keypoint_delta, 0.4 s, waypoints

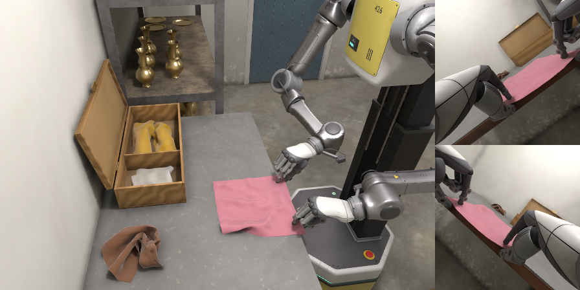R 211 733 754, -50 83 -24, -75 -55 -36, 5, tips 16 33 134, 18 62 136, 7 47 80, -11 43 71. L 234 734 574, -56 83 1, 83 56 -1, 7, tips 15 -31 134, 17 -62 135, 7 -47 81, -11 -43 72. Base. Camera 742, 0 61 79, 100 0 0

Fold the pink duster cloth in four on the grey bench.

R502501502496497498504503502t501506500i500497500m500500499r500500500 L502500500495497500507505500t501495500i501505500m500500500r500500500 B501500500
